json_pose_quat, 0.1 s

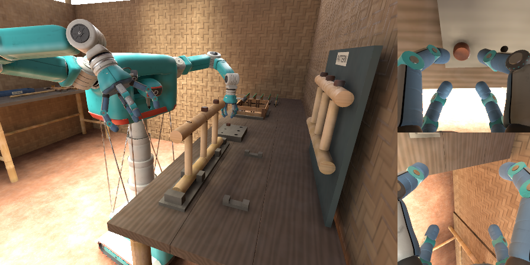R 466 -405 301, 55 12 -83, 72 -57 40, 99, tips 0 -56 123, 57 0 123, 0 57 123, -57 0 123. L 343 415 99, 0 -3 -100, 83 -56 1, 46, tips 0 30 123, 30 0 123, 0 -30 123, -30 0 123. Base. Camera 878 -755 449, -51 79 -34, 84 55 2
{"right": {"position": [0.466, -0.405, 0.301], "rotation": [0.083, 0.840, 0.455, 0.283], "gripper": 0.099, "thumb": [0.000, -0.056, 0.123], "index": [0.057, 0.000, 0.123], "middle": [0.000, 0.057, 0.123], "ring": [-0.057, 0.000, 0.123]}, "left": {"position": [0.343, 0.415, 0.099], "rotation": [0.011, 0.882, 0.471, -0.007], "gripper": 0.046, "thumb": [0.000, 0.030, 0.123], "index": [0.030, 0.000, 0.123], "middle": [0.000, -0.030, 0.123], "ring": [-0.030, 0.000, 0.123]}, "base": [0.000, 0.000, 0.000]}

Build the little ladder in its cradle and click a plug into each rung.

{"right": {"rotation": [0.084, 0.840, 0.455, 0.284], "gripper": 0.100, "thumb": [0.000, -0.057, 0.124], "ring": [-0.057, 0.000, 0.124]}, "left": {"position": [0.341, 0.417, 0.081], "rotation": [0.004, 0.882, 0.471, -0.009], "ring": [-0.031, 0.000, 0.123]}}
